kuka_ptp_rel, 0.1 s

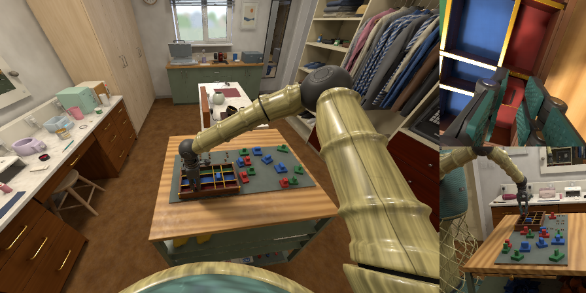R joints 111 4 57 105 105 56 -13, 599 172 83, 1 -1 -100, -98 -22 0, 21. Torso joints 720. Base. Camera 135 7 719, 77 7 -63, 9 -100 0

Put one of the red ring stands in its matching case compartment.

PTP_REL {A1 -0.21, A2 0.19, A3 0.21, A4 -0.25, A5 0.56, A6 0.29, A7 -0.59}
GRIP(31.3)
